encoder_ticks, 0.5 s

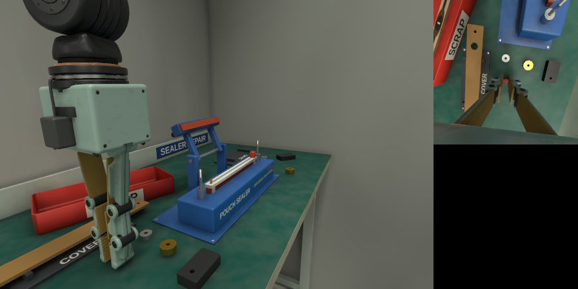R joints -20 48 112 -1 20 -70, 706 242 27, 0 0 -100, -100 0 0, 15. Torso joints 166. Camera 404 424 257, 52 -82 -23, -85 -53 -3
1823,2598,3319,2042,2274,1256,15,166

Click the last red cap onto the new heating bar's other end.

1845,2530,3344,2043,2317,1233,0,166
